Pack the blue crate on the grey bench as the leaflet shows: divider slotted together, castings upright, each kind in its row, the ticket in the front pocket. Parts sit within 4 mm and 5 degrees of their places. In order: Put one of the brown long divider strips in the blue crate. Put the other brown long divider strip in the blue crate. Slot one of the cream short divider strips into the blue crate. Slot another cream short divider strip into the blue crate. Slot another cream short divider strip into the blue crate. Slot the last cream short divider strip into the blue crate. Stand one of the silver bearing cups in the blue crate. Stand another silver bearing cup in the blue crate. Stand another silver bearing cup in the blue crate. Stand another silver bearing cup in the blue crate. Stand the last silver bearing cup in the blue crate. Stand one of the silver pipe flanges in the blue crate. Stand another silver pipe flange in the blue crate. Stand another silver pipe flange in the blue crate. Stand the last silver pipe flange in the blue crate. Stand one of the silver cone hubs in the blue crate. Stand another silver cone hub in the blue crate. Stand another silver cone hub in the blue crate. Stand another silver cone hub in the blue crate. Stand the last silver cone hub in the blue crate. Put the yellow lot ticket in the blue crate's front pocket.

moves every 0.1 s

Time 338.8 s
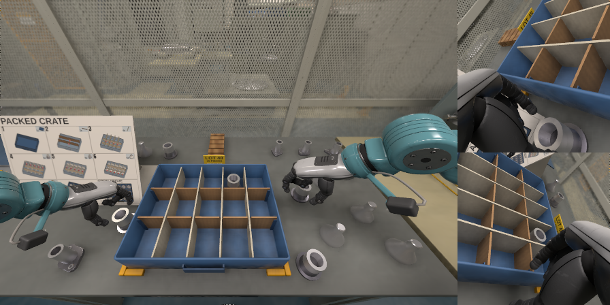C542 R548584303500600500416500554031t515515624i515578625m506543574e632546258 L424605302500600499449500414036t515488625i515418626m506456575e367540227 E500541

L500521500501499501500
L500511500
L500504500500500500500
hold
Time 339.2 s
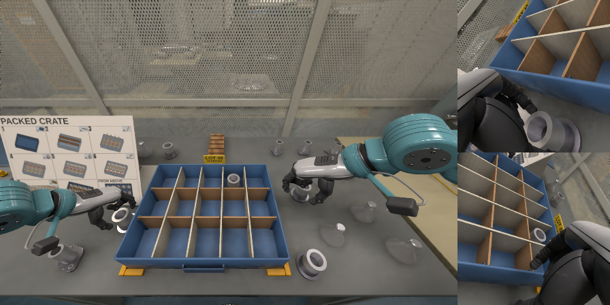C542 R548584304500600500416500554031t515515624i515578625m506543574e632546258 L424609302500600500450500413036t515488625i515418626m506456575e367541228 E500541

hold
Rt500498500i500503500 Lt500497500i500502500
Rt500497500i500504500 Lt500495500i500504500
Lt500495500
Lt500496500i500505500
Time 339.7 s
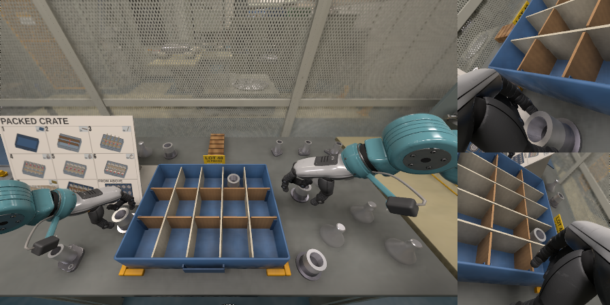C542 R548584304500600500416500554034t515513624i515581625m506543574e632546258 L424609302500600500450500414031t515484625i516421626m506456575e367541228 E500541

Lt500496500i500505500
Lt500496500i500506500
Lt500496500i500506500
Lt500499499i500503499
Lt500494499i500508499m500500498
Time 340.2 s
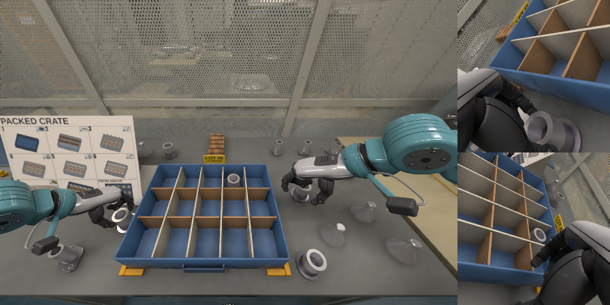C542 R548584304500600500416500554035t515512624i515582625m506543574e632546258 L424609302500600500450500413026t515481625i515426626m506456575e367541228 E500541

Lt500488498i501512497m500500497
R500500499500499500500 L500497499t500486498i501513497m500500497
R502501492500492500500 L500485500t501485497i502514497m500500497
R505502483500484500500 L500471500m500500497
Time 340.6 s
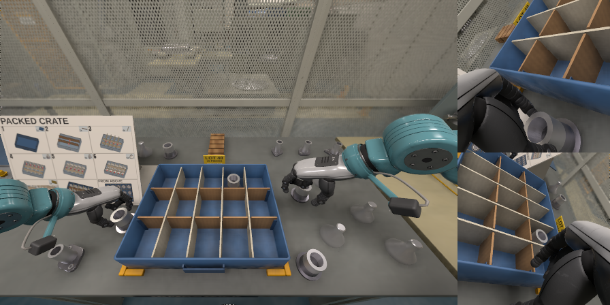C542 R548584302500600500413500550035t515512624i515582625m506543574e632546257 L424607302500600500450500413024t515481624i515428625m506456571e367540227 E500541

R507503474500477500500 L501458500m500500497
R508504469500473500500 L502450501m500500497
R508505467500470500500 L506454508
R509505466500468500500 L513463517500501500500m500500497
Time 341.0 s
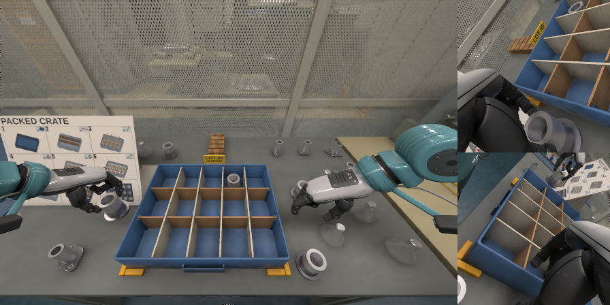C542 R551586290500600500401500514035t515512624i515582625m506543574e635546250 L425588304500600500450500413023t515480624i516428625m506456567e367538227 E500541

R509505466500468500500 L523478530500502500500
R508507468499470500500 L530490539500503500500m500500497
R507516476499477500500 L534497544500503500500e517523565
R505525485499486500500 L535499545500502500500e523517562
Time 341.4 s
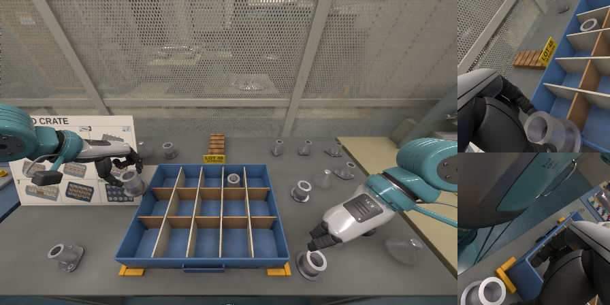C542 R554589278500600501403500475035t515512624i515582625m506543574e636547247 L435582316500600500447500415023t515480624i516428625m506456565e371548251 E500541

R502528493500493500500 L533499541500502500500m500499498
R500525498 L528500535501502500500
R500515500 L518506524
L508511512501501500500
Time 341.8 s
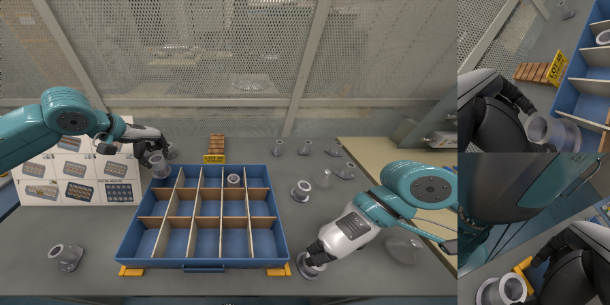C542 R555600275499600500406500466035t515512624i515582625m506543574e635550246 L448583334500600499444500417024t515480624i516428625m506455562e381553269 E500541

R500500499 L502508504
hold
hold
hold
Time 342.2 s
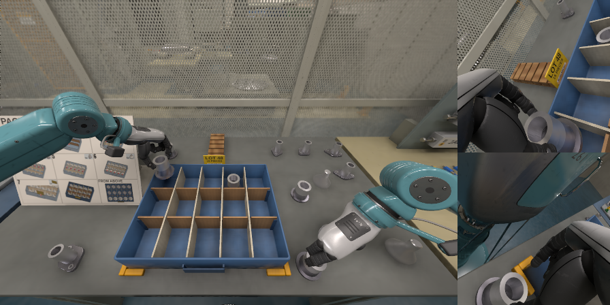C542 R555600275500600500406500466035t515512624i515582625m506543574e635550247 L449585335500600500444500417024t515480624i516428625m506455562e381554270 E500541

R500510500 L500511500
R500520500 L499523500t503486498
R500521500499501499500 L499530500500499500500
R500516500 L500530500
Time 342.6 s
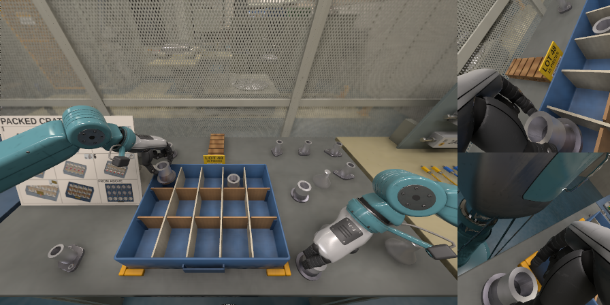C542 R555607275500600500406500466035t515512624i515582625m506543574e635552247 L449593335500600500444500417024t516480624i516428625m506455562e381557268 E500541

R500509500500500500500 L500531500
L500529500
L500523500
R500500500 L500517500
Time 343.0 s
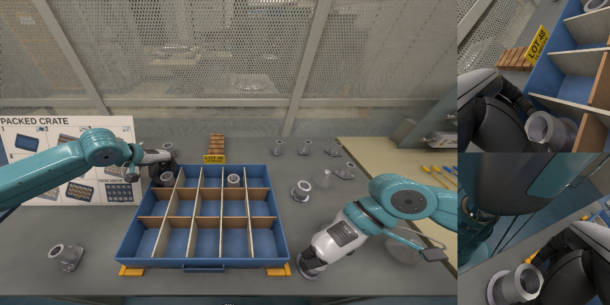C542 R555609275500600499406500466035t515512624i515582625m506543574e635552247 L449606335500600500444500417024t516480625i516428625m506455562e381561266 E500541

L500509500
hold
hold
Rt500506500i500495500 L500501500t500493499i500507499
Lt500501500i500501500
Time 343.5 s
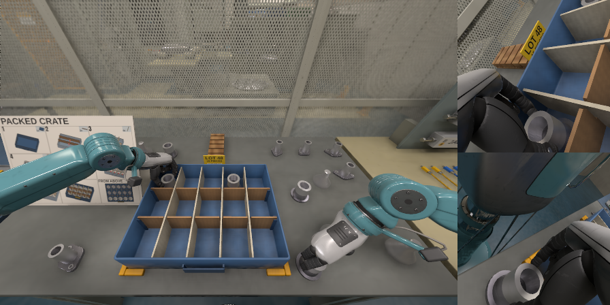C542 R555609275500600500406500466034t515513624i515581625m506543574e635552247 L449608335500600500444500417024t516480625i516428625m506455562e381562266 E500541

Ri500495500 Li500499500
Rt500504500i500495500 Lt500501500i500498500
Rt500504500i500495500 Lt500502500i500498500
Ri500495500 Lt500503500i500497500
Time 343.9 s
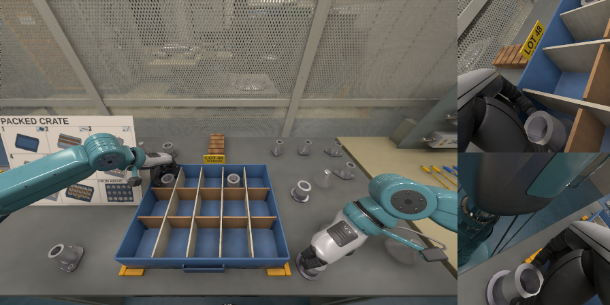C542 R555609275500600500406500466024t515519624i515574625m506543574e635552247 L449608335500600500444500417028t516482625i516425626m506455562e381562266 E500541

Rt500504500i500499500 Lt500504500i500497500
Rt500501500i500498500 Lt500502500i500497500m500501504
Rt500506499i501493499m500500498 Lm500501506
Rt501511498i502487498m500500497 Lt499500500m500500507
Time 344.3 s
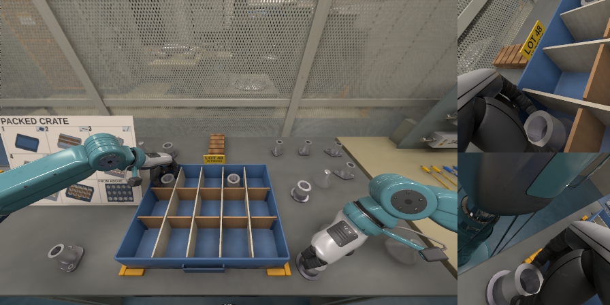C542 R555609275500600500406500466022t515521624i515573626m506543573e635552247 L449608335500600500444500417032t516485625i516422626m506456567e381562266 E500541

R500492500t501512497i502486497m500500497 L500492500m500500506
R500477500t501513497i501485497m500500497 L500478500t499499500m500500506e498489503
R500461500t501514497i501486497m500500497 L501465501500499500500e499484506
R499448500m500500497 L502459503500497500500
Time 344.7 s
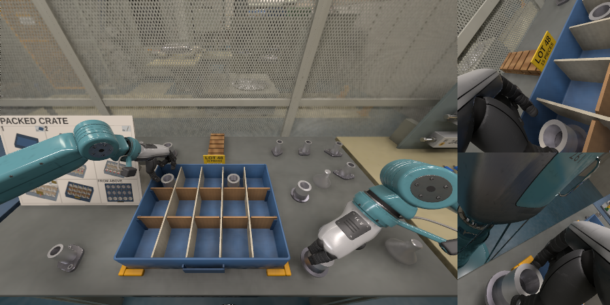C542 R555597275500600500406500466021t515521624i515572625m506543569e635550247 L449597335500600500446500416031t515485625i516422626m506456574e381558267 E500541

R493449506500504500500m500500497e497486511 L505463511500491500500
R483461515500509500500e493492523 L509476520500482500500
R472476526500516500500m500500497e487498534 L512488529500475500500
R461489536499522500500e480503544 L514496534500471500500
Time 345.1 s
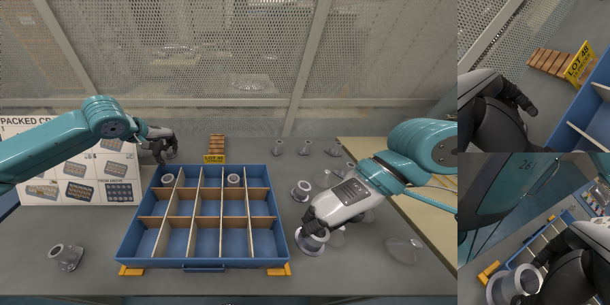C542 R548583281501600500402501479021t515521624i515572625m506543566e632546256 L452588343500600500467500406031t515485625i516422626m506456574e387556277 E500541

R455497541500526500500m500500497e475503547 L513499535500469501500
R452500542501527501500 L511500535501469501500
R452500542501527501500 L502500536501469500500
R452500542501527501500m500501499 L489500536501469500500
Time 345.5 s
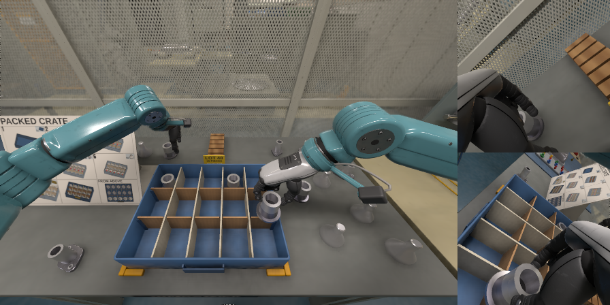C542 R528582299501600499402501518021t515521624i515572625m506543564e619547276 L456588358500600500512500401031t515485625i516422626m506456574e402556289 E500541

R452500543501527500500 L476501535501469501500
R452500543501527500500 L467500535501469501500
R452500543502527500500 L464501535500469500500
R452500543502527501500 L463501536501469500500
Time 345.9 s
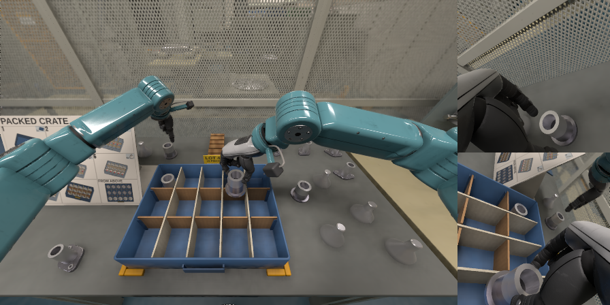C542 R508582317501600499416502555022t515521624i515572625m506544563e599546293 L444588374500600499555499417031t515485625i516422626m506456574e414553296 E500541

R455500541502526501500e445493523 L469508529501474501500
R459500537502524500500e448492517 L479520519501483501500
R468503529502519500500e457496511 L488527510501491501500
R480508518501512500500 L495527503
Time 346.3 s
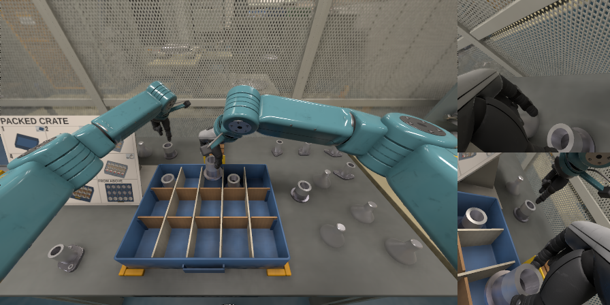C542 R489583333500600499441501581022t515521624i515572625m506544563e577543301 L434596383500600500577500436031t515485625i516422626m506456574e424553299 E500541

R491510509501506500500 L499520500
L500509500
hold
L500500500
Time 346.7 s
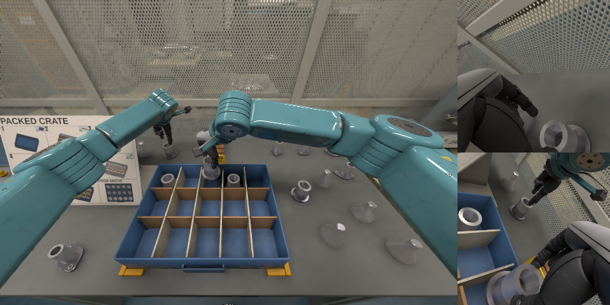C542 R488585335500600500444500583022t515521624i515572625m506544563e573544301 L434600383500600500577500436031t515485625i516422626m506456574e424555299 E500541

hold
hold
R500511501 L500511500t500502500i499498500
R500523502 L499521500t500504500i499496500
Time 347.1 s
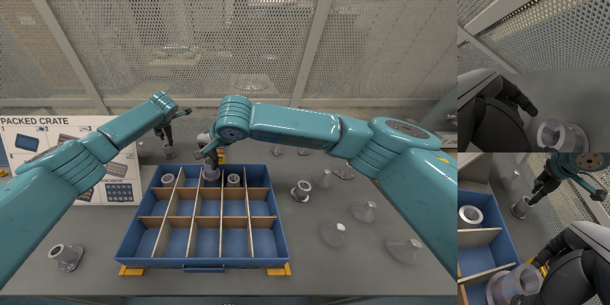C542 R488588335500600500444500583022t515521624i515572625m506544563e574546301 L434603383500600500577501436032t515485625i515421626m506456574e425556299 E500541

R500530502 L499522501499500500500i500497500
R499531501 L500517501
R500531499 L501509500
R500529499 L500503499
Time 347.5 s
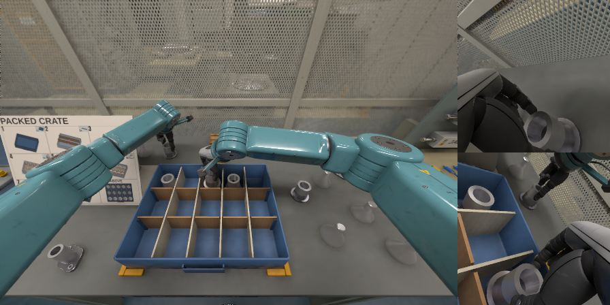C542 R488600335500600500444500583022t515521624i515572625m506544563e573553300 L434609383500600500576500436036t515488625i515418626m506456574e426559298 E500541

R500523500e501510498
R500517500e500506499
R500508500 Le499496500
L500500500
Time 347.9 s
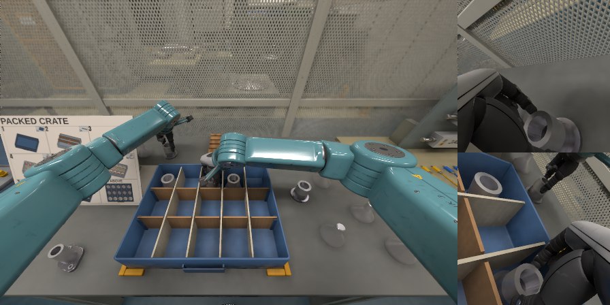C542 R488608335500600500444500583022t515521624i515572625m506544563e573557300 L434609383500600500576500436036t515488625i515418626m506456574e426559298 E500541

hold
R500501500
R500502500t501510498i501490498m500501500 Lt500497500i500503500
Rt500503500i500497500m500501500 Lt500494500i500505500
Rt500499500i500501500m500499500
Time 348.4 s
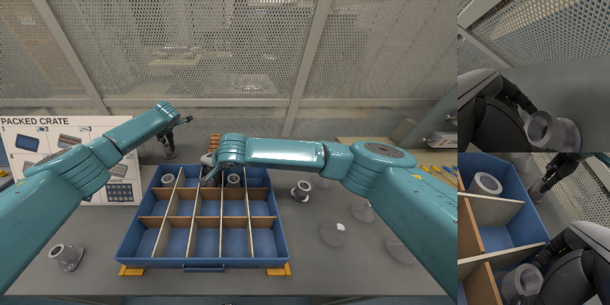C542 R488608335500600500444500583023t515521624i515572625m506545563e573557300 L434609383500600500577500436033t515486625i515421626m506456574e426559299 E500541

Rt500499500i500501500m500499500 Lt500495500i500505500
Rt500498500i500502500 Lt500496500i500506500
Rt500498500i500502500 Lt500496500i500506500
Rt500495500i500505500m500500502 Lt500495500i500506500
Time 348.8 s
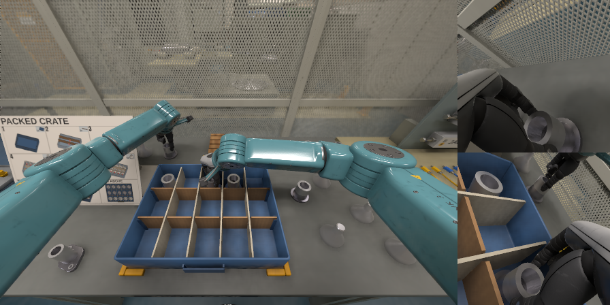C542 R488608335500600500444500583026t515518624i515574626m506544563e573557300 L434609383500600500576500436025t515481625i515427626m506456574e426559299 E500541

Rt500497500m500500506 Lt500498500i500501500
Rm500499508 Lt500495499i500506499
Rm500499507 Lt501490498i501511498m500500497
R500497500m500500505 L500498500t501486497i502515496
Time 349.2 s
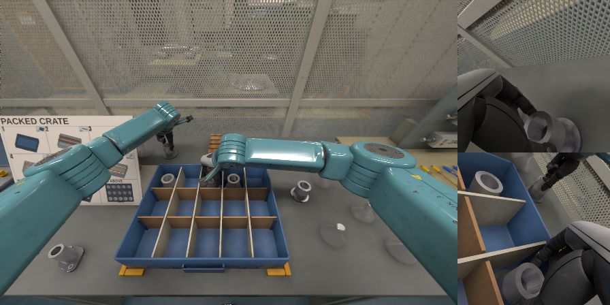C542 R488608335500600500444500583030t515516624i515578626m506543570e573557300 L434609383500600500576500436023t515479625i515427626m506456574e426559299 E500541

R500485500 L500485500t501487497m500500497
R501472500m500501502 L500469500t501485497i502516496m500500497
R505462499 L500454499i501515497m500500497
R511460499m500500501 L501448497t501485497m500500497
